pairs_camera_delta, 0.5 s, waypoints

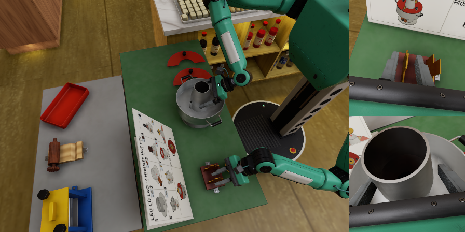R 126 -97 987, -80 32 51, -3 -87 49, 110. L 177 263 864, -72 48 50, -23 -84 48, 30. Base. Camera 970, -2 -49 -87

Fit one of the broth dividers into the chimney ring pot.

R: position x=+0 y=+0 z=+0 | L: position x=+0 y=+0 z=+0 rotation rx=-0.3 ry=-0.3 rz=+0.2 grip=-30 | base forward=+0 left=+0 turn_left=+0.0
